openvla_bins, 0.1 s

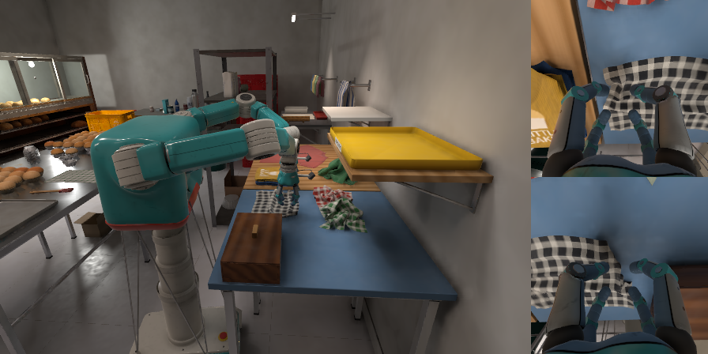R 87 92 1058, 1 93 37, -78 24 -58, 42, tips 0 -28 123, 27 0 123, 0 28 123, -28 0 123. L 107 12 1260, 1 92 38, 62 29 -73, 42, tips 0 28 123, 28 0 123, 0 -27 123, -28 0 123. Base. Camera 567, -2 -93 -38

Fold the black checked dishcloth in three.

122 129 128 128 128 128 86 128 128 128 128 128 128 128 128 128 128 128 128 122 128 129 128 128 128 85 128 128 128 128 128 128 128 128 128 128 128 128 128 128 128
